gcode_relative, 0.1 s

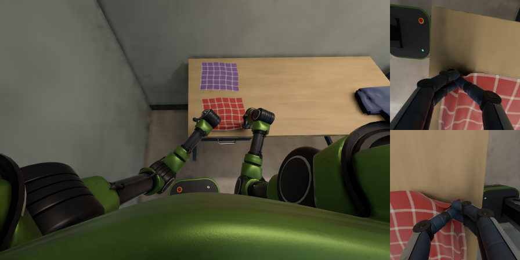R 479 -360 854, 0 0 -100, -100 0 0, 0, tips 0 -2 143, 12 2 145, -12 3 145. L 489 -108 851, 0 0 -100, 100 0 0, 0, tips 0 9 144, 12 -1 145, -12 -2 145. Base. Camera 94 -7 1660, 42 -3 -91, -8 -100 0

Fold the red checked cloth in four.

T1 G91 G1 X1.9 Y-0.2 Z16.1
T1 M100 (middle) 0.0 -0.3 -1.0
T2 G91 G1 X1.5 Y0.3 Z15.3
